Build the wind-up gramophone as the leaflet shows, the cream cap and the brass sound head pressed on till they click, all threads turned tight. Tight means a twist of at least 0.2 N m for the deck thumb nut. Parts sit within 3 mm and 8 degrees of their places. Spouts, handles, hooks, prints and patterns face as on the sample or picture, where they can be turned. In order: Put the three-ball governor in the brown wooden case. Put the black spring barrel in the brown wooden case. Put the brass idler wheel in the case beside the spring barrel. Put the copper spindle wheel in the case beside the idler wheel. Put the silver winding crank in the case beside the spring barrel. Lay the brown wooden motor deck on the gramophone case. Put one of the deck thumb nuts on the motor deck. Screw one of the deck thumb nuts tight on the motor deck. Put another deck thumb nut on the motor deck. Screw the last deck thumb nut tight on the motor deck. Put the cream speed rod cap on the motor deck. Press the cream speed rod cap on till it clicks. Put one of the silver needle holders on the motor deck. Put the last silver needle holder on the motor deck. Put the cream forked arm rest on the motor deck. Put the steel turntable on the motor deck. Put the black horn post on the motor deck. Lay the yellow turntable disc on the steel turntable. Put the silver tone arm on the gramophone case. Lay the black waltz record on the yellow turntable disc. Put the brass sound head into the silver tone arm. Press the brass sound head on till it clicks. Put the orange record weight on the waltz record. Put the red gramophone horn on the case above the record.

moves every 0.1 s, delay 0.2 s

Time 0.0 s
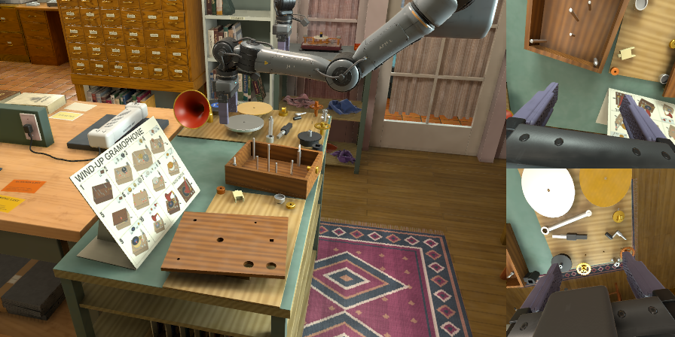C529 R534620706500600500523500597094e600523721 L482639585500600500477500403094e567592555

hold
R500500499499502501500
R501499496496506501500
R502497492492511503500
R502496489489516506500
R503495487487521507500
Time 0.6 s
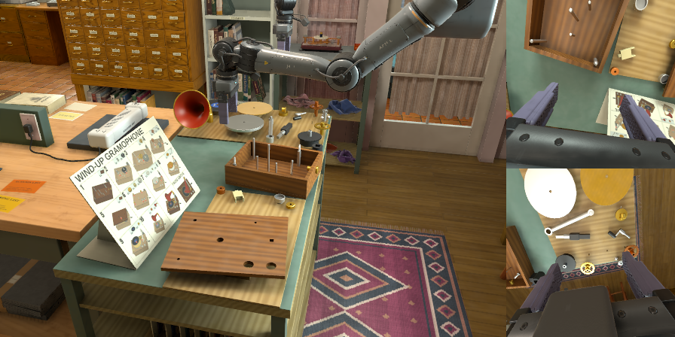C529 R534620704499600496530504595094e602524722 L482639585500600500477500403094e567592555

R503494486487523509500
R502494486487523511500
R502494486487523512500
R501493487488523512500e538509516
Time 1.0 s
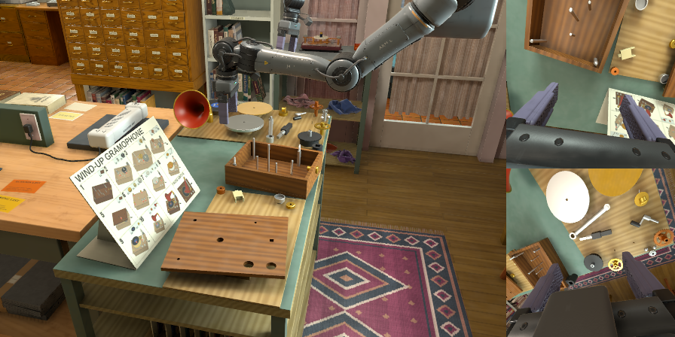C529 R535617699482596480556526579094e614528730 L482638585500600500477500403094e567592555

R501493488490522513500e536507513
R500495490492518512500e530512508
R501497493495512508500e522521504
R500497495497508505500e517526502
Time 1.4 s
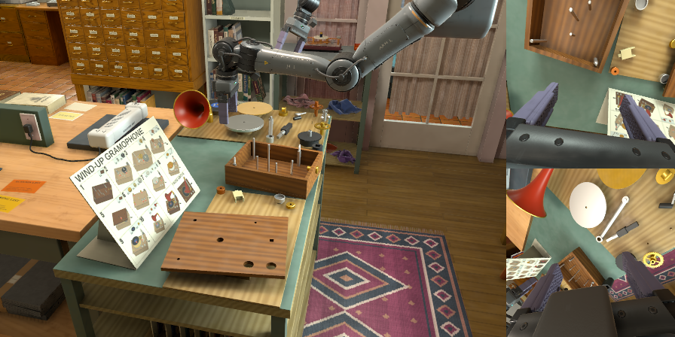C529 R536615693457587475571549551094e630532736 L482639585500600500477500403094e567592555

R500498497498506505500e515527500
R500499497499506505500e513530498
R500498498499507504500e514531497
R500497498498507505500e514530495
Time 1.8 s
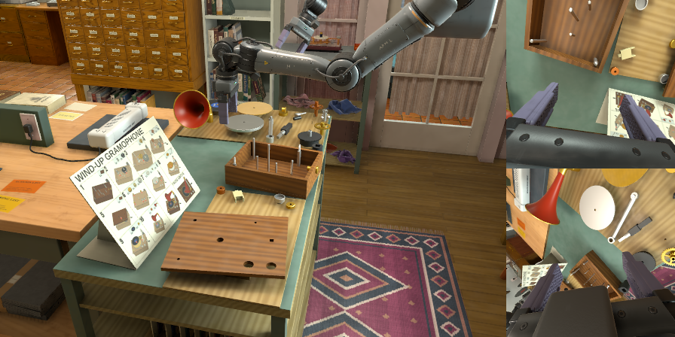C529 R536613691447582477572557540094e639543738 L482639585500600500477500403094e567592555

R500497497498507506500e516531494
R500497496498508506500e516534492
R500497496498510506500e514532490
R501497497498510507500e515527490
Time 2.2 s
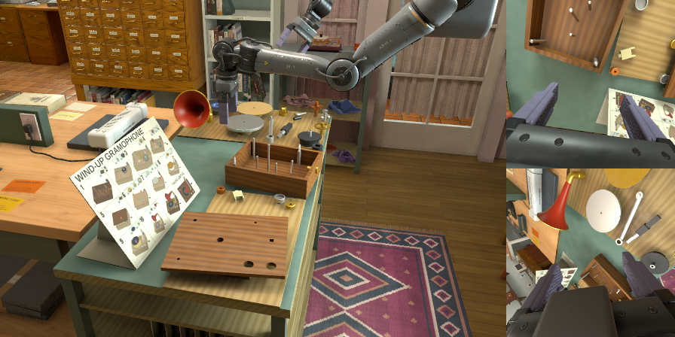C529 R536612690439577482571564530094e645556736 L482639585500600500477500403094e567592555

R501496497499511508500e516521492
R501495496499515511500e519517492
R500492493499519515500e521516491
R502493493500519514500
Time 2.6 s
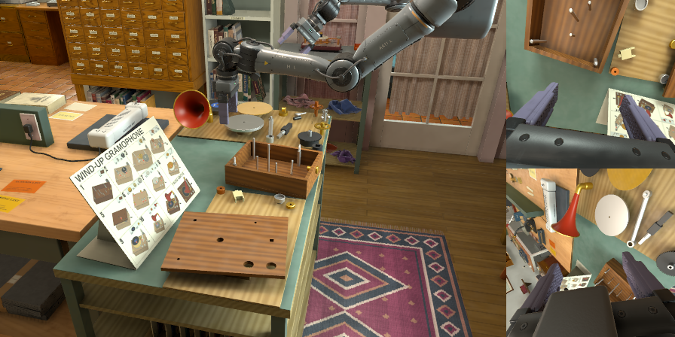C529 R536611688428569491567572517094e652568732 L482639585500600500477500403094e567592555

R503494494501516512500e516523486
R502494496501514511500e515531479
R502496497501512508500e510529479
R502497498501509506500e502522483
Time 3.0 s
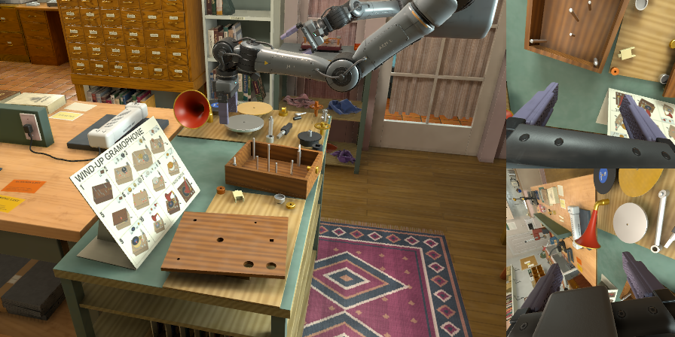C529 R537608686416554512554584501094e659576727 L482639585500600500477500403094e567592555

R501497500501506504500
hold
hold
hold
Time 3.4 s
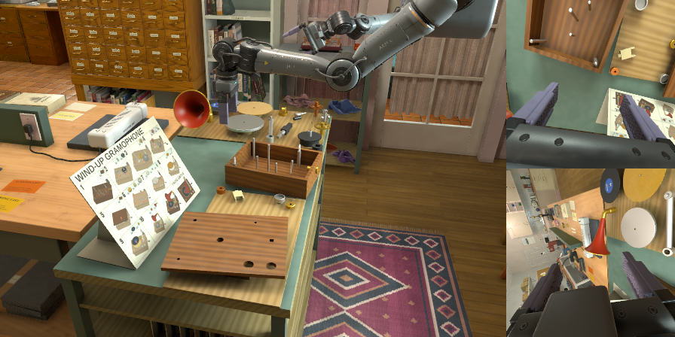C529 R538607685415548522548588495094e662586720 L482639585500600500477500403094e567592555

hold
R500497500e500496501 L500497500e500497500
R500492500e500491501 L500492500e500492500
R500489500e500489500 L500489500e500489500
R500493500e500493500 L500493500e500493500
